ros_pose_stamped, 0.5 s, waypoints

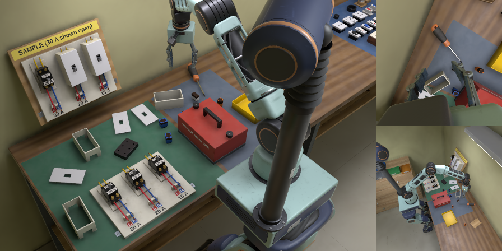R 643 -135 938, 6 -7 -100, -73 -69 0, 76. Base. Camera -399 664 1920, 55 -44 -71, -62 -79 1
pose: {position: {x: 0.6432, y: -0.1353, z: 0.9384}, orientation: {x: 0.917, y: -0.395, z: 0.042, w: 0.020}}
gripper: {position: 0.0760}
base: {forward: 0.0000, left: 0.0000, turn_left: 0.000}

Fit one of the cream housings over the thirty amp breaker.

pose: {position: {x: 0.6239, y: -0.0809, z: 0.9359}, orientation: {x: 0.720, y: -0.694, z: 0.012, w: 0.014}}
